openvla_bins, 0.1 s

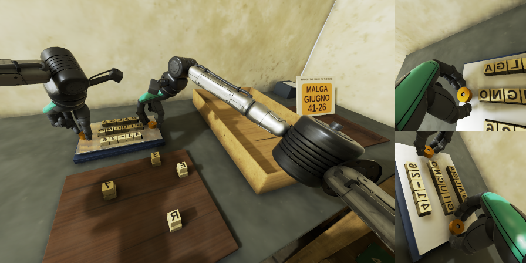R -154 -31 523, -9 81 58, -91 -30 28, 36, tips 15 21 124, 24 72 126, 6 72 126, -10 40 66, -21 40 59. L -331 2 446, -9 82 57, 80 40 -45, 35, tips 15 -21 124, 24 -72 125, 6 -72 125, -10 -40 66, -21 -40 59. Base. Head -13 14. Camera 330, 8 -81 -58

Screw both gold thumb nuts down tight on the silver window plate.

128 128 128 128 128 128 90 128 130 128 128 126 128 128 126 128 128 128 128 128 128 128 128 128 128 128 128 128 91 128 126 128 128 129 128 129 130 128 128 128 128 128 128 128 128 128 128 128 128
